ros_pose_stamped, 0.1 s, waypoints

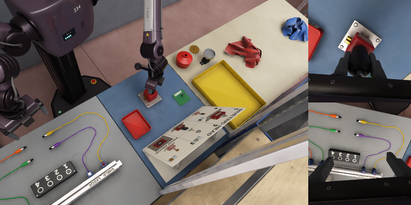R 328 -394 300, 0 0 -100, 0 100 0, 110. L 512 102 106, 0 0 -100, -24 97 0, 37. Base. Camera 745 -398 1061, -16 41 -90, 79 60 13
right_pose: {position: {x: 0.3276, y: -0.3937, z: 0.2999}, orientation: {x: 0.000, y: -1.000, z: -0.001, w: 0.001}}
right_gripper: {position: 0.1100}
left_pose: {position: {x: 0.5119, y: 0.1016, z: 0.1057}, orientation: {x: 0.123, y: -0.992, z: -0.001, w: 0.001}}
left_gripper: {position: 0.0366}
base: {forward: 0.0000, left: 0.0000, turn_left: 0.000}

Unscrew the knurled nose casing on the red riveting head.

right_pose: {position: {x: 0.3278, y: -0.3935, z: 0.3001}, orientation: {x: 0.000, y: -1.000, z: -0.001, w: 0.001}}
left_pose: {position: {x: 0.5122, y: 0.1014, z: 0.1054}, orientation: {x: 0.222, y: -0.975, z: -0.002, w: 0.001}}
left_gripper: {position: 0.0000}
base: {forward: -0.0001, left: -0.0001, turn_left: 0.000}
